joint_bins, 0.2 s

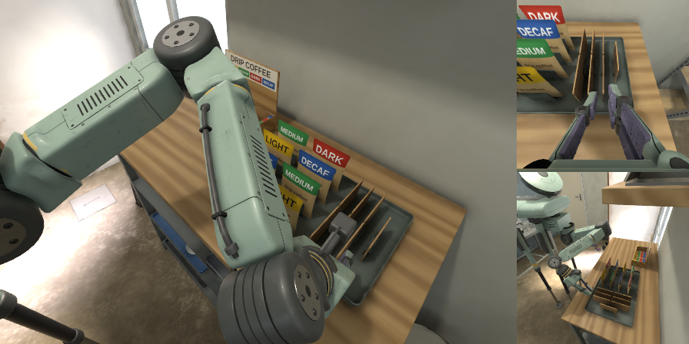R joints 11 111 92 123 -69 -102 57, 508 -414 100, 70 -12 -71, -17 -99 0, 18. Torso joints 619. Base. Camera 268 -412 502, 59 39 -71, 56 -83 2

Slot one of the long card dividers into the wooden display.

126 125 134 125 135 133 131 39 128 128 128 128
